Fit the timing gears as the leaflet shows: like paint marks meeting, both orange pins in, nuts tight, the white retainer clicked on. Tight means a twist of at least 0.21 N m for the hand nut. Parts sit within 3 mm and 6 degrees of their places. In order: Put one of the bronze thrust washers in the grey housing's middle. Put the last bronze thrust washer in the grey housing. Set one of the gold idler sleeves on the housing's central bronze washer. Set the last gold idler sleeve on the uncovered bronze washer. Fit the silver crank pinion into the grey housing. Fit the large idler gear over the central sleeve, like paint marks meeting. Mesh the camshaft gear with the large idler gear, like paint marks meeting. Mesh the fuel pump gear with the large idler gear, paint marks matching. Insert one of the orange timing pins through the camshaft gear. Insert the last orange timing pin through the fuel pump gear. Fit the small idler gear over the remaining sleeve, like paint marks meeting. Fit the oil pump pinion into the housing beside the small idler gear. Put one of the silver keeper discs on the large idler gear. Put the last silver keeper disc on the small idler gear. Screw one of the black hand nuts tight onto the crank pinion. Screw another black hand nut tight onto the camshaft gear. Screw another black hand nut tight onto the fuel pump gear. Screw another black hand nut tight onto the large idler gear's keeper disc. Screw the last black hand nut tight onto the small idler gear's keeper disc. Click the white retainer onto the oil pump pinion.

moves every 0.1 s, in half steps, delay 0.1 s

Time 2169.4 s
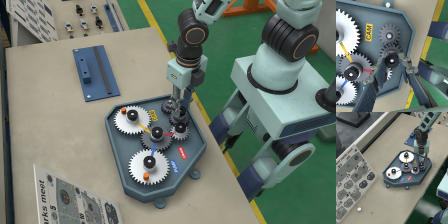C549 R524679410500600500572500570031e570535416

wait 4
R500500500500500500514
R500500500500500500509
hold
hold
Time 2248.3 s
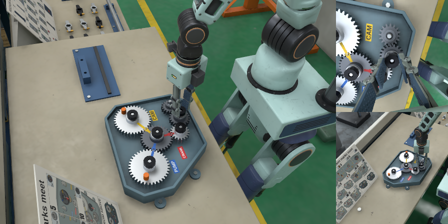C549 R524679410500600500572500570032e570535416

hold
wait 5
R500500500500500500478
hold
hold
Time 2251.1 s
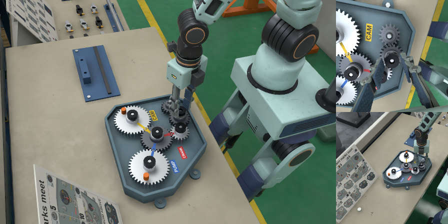C549 R524679410500600500572500570037e570535416

hold
hold
hold
hold
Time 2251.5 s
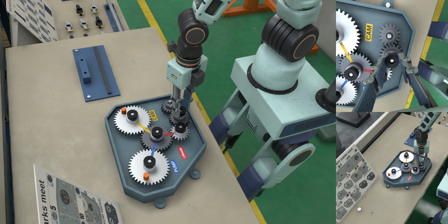C549 R524679410500600500572500570031e570535416

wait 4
R500500500500500500515
R500500500500500500509
hold
hold
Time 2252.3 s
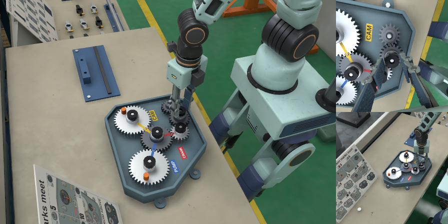C549 R524679410500600500572500570041e570535416

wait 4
R500500500500500500478
hold
hold
hold
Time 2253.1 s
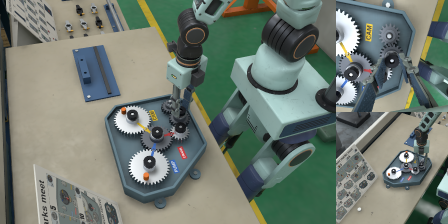C549 R524679410500600500572500570032e570535417

hold
hold
hold
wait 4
R500500500500500500514
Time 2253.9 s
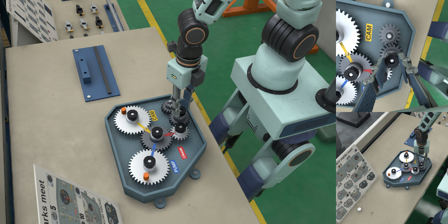C549 R524679410500600500572500570031e570535416

R500500500500500500509
hold
hold
hold
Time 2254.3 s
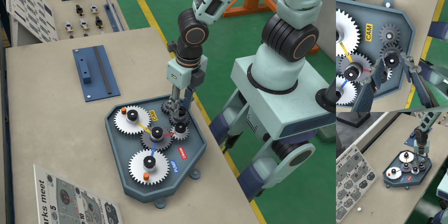C549 R524679410500600500572500570041e570535416

hold
hold
hold
R500500500500500500478
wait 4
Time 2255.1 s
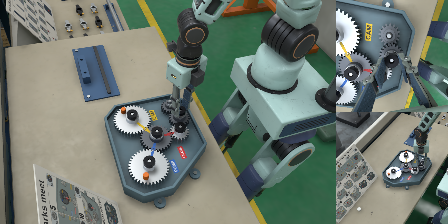C549 R524679410500600500572500570032e570535417

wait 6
R500500500500500500515
R500500500500500500509
hold
hold
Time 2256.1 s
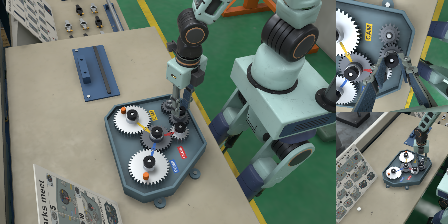C549 R524679410500600500572500570031e570535416

hold
hold
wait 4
R500500500500500500478
hold
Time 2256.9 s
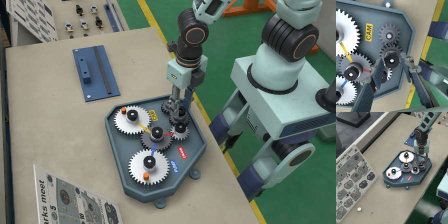C549 R524679410500600500572500570041e570535416

hold
hold
hold
hold
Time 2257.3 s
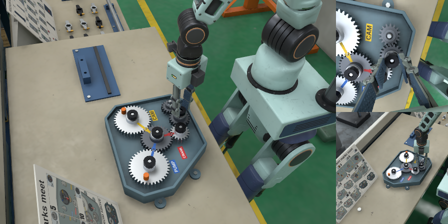C549 R524679410500600500572500570032e570535416

hold
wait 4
R500500500500500500515
R500500500500500500509
hold
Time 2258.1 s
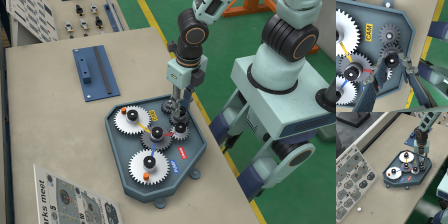C549 R524679410500600500572500570034e570535416

hold
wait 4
R500500500500500500478
hold
hold
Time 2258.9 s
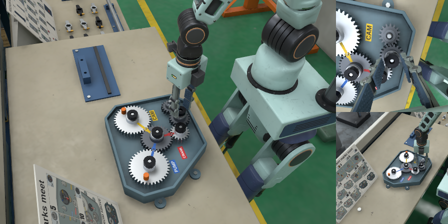C549 R524679410500600500572500570040e570535416

hold
hold
hold
hold
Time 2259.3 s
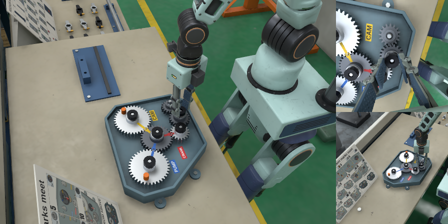C549 R524679410500600500572500570031e570535416

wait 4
R500500500500500500514
R500500500500500500509
hold
hold
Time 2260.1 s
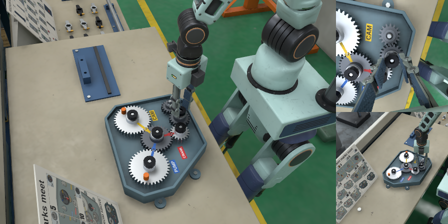C549 R524679410500600500572500570038e570535416

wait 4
R500500500500500500478
hold
hold
hold
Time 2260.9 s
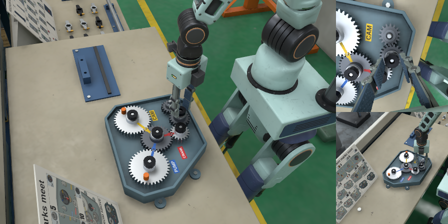C549 R524679410500600500572500570033e570535416

hold
hold
hold
hold
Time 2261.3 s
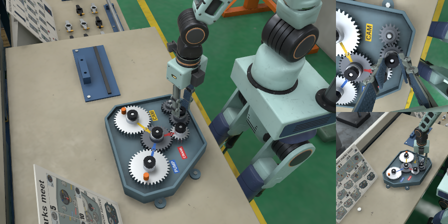C549 R524679410500600500572500570031e570535416

hold
hold
hold
R500500500500500500514
R500500500500500500509
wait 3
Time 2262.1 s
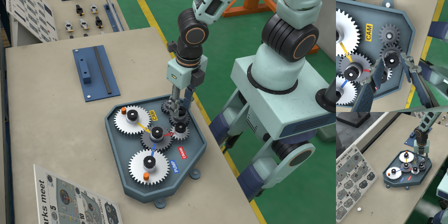C549 R524679410500600500572500570041e570535416

hold
hold
hold
R500500500500500500478
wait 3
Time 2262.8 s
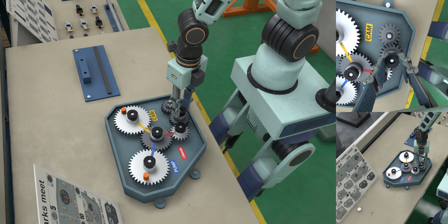C549 R524679410500600500572500570032e570535416

hold
hold
hold
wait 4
R500500500500500500514
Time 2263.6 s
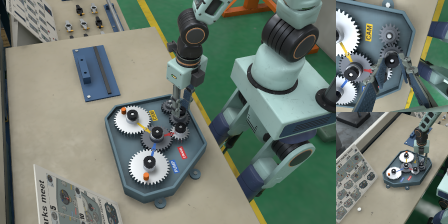C549 R524679410500600500572500570031e570535416

R500500500500500500509
hold
hold
hold
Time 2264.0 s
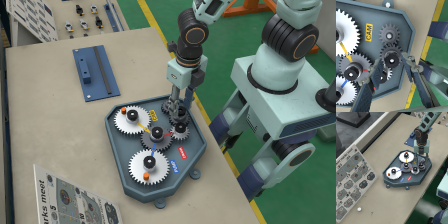C549 R524679410500600500572500570045e570535416

hold
hold
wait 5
R500500500500500500478
hold
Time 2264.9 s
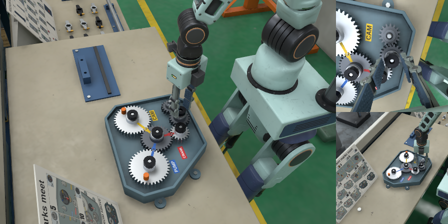C549 R524679410500600500572500570040e570535416

hold
hold
hold
hold
